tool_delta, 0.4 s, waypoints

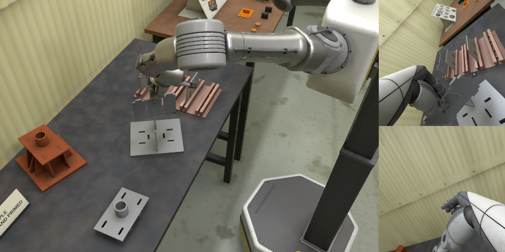R 28 534 1388, -61 47 -64, -75 -10 65, 104, tips 9 -10 133, 25 112 135, 7 113 135, -11 113 131. L -124 857 996, -31 95 -2, 19 4 -98, 0, tips 17 -42 134, 24 -59 135, 7 -57 135, -11 -41 64. Camera 1037, 0 71 71, 100 0 0

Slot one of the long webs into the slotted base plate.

R499500498500500500500 L513502555504500513500t507467484i498516493m498517490r500500500
